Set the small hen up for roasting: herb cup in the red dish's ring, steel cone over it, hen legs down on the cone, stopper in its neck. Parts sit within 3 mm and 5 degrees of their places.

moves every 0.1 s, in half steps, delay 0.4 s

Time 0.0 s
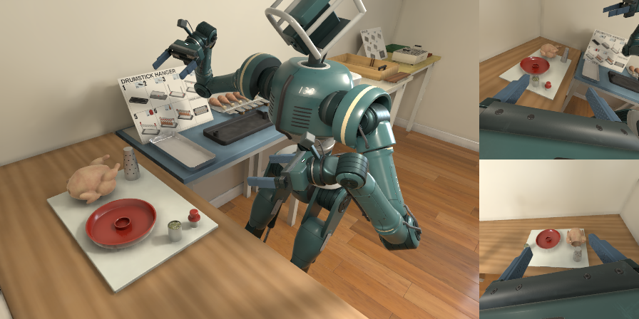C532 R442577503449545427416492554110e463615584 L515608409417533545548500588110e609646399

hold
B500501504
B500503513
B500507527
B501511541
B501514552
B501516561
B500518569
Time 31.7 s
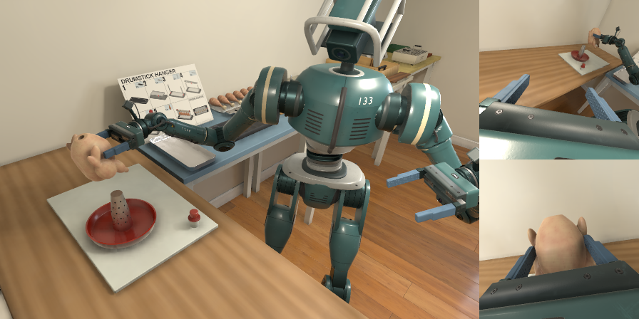C532 R402614438440503420420501560093e487648523 L593608384406533489489500599110e676646430

R533496473491496509500
R523496483493498505500
R513496493496498503500
R504496497
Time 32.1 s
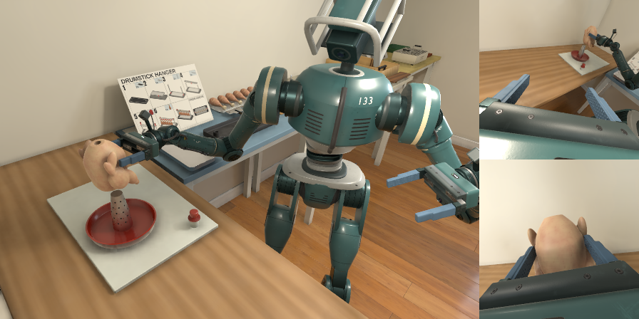C532 R416613426445488418417500556093e495655517 L593608384406533489489500599110e676646430

hold
hold
R503496499
hold
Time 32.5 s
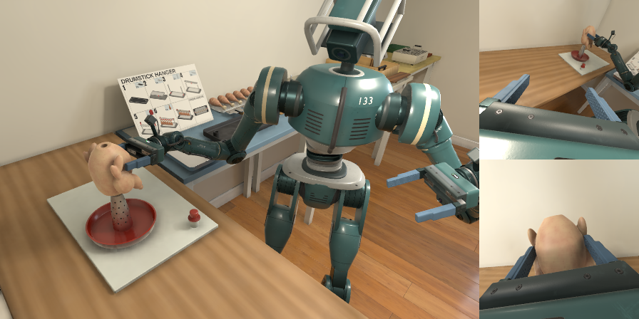C532 R420613423446484417416500554093e498657515 L593608384406533489489500599110e676646430

R504500502496500503500
R502508508494500503500
R501522510493500505500
R501534507491500509500
R500550504492500507500e435408599
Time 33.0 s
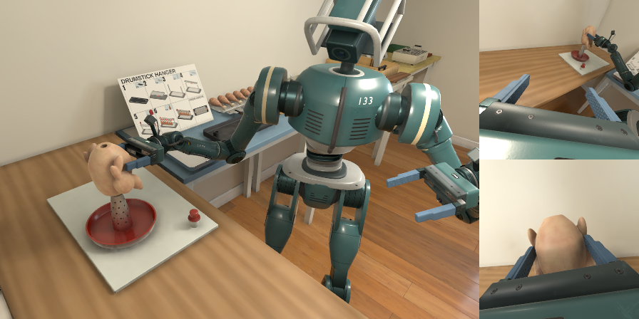C532 R420613423446484417416500554093e497657515 L593608384406533489489500599110e676646430

R499562506e431406576
R503564504e448436540
R502560501e468466512
R500552500e479484500
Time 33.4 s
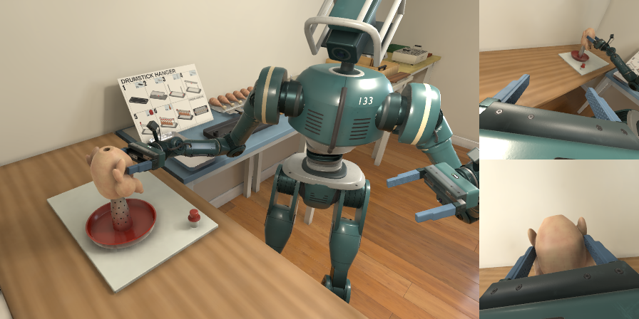C532 R420617424447479418416500554093e495651525 L593608384406533489489500599110e676646430

R500540500e487492495
R500528500499500502500e493498496
R500514500
R501506503
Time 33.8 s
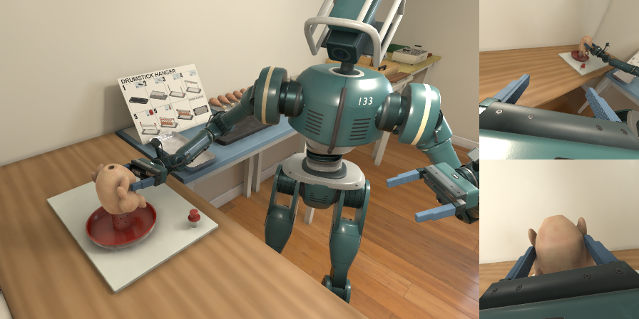C532 R420633425447477418416500554093e484637536 L593608384406533489489500599110e676646430

R501500503
hold
hold
hold
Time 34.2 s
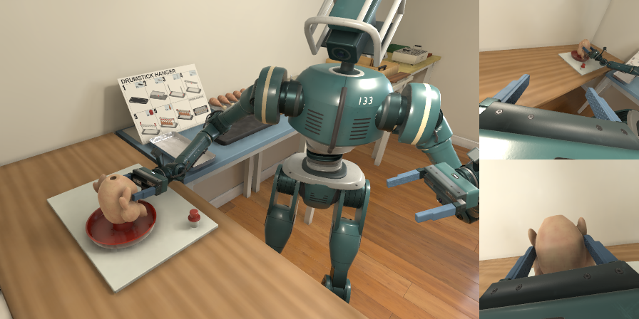C532 R420640424447476418416500554093e482636535 L593609384406533489489500599110e676646430

hold
R500498500498500504500
R499500497497500505500
R499502497
R501502498
R500502500
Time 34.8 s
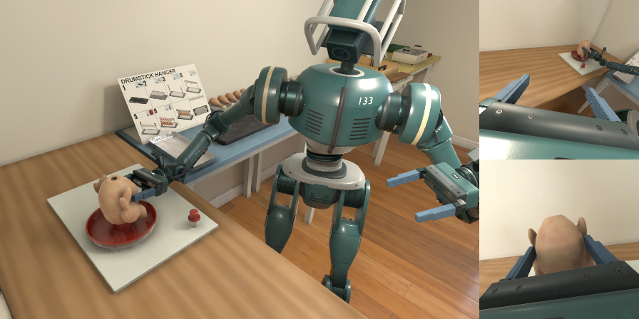C532 R420640424447477418416500554093e482636535 L593609384406533489489500599110e676646430

R500504500
hold
hold
R502504501500500500517
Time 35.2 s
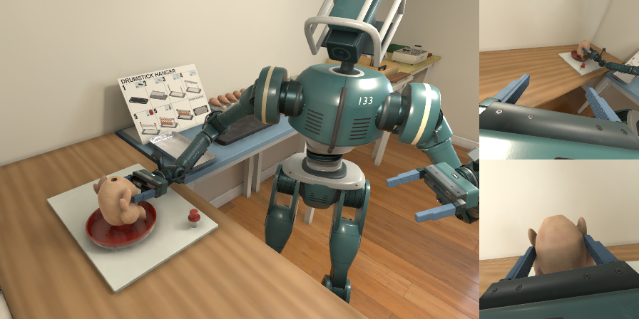C532 R419641424448475419416499554093e481636534 L593608384406533489489500599110e676646430

R501502503
hold
R501496503
R507490508
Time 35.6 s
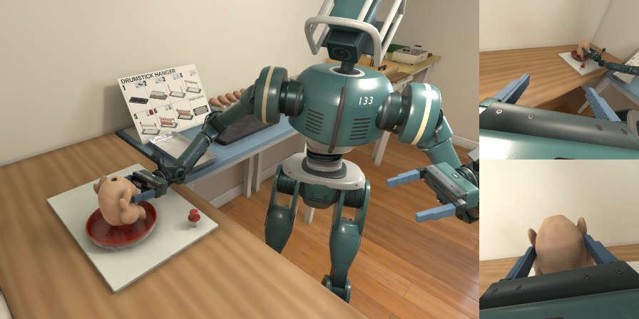C532 R419641424448474419416499554093e481636534 L593608384406533489489500599110e676646430

R515484519
R527472533
R539462542502500501500
R552460538510494494500
